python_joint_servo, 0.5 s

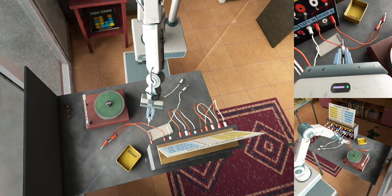R joints 27 24 22 117 -67 12 68, 615 -99 87, 55 -14 -82, -26 -97 -1, 10. Torso joints 393. Camera 882 -194 1020, -37 9 -93, 12 99 5
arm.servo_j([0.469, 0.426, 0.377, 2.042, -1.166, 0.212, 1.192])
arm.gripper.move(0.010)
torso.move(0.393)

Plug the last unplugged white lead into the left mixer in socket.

arm.servo_j([0.755, 0.681, 0.784, 1.808, -0.988, 0.329, 0.559])
arm.gripper.move(0.000)
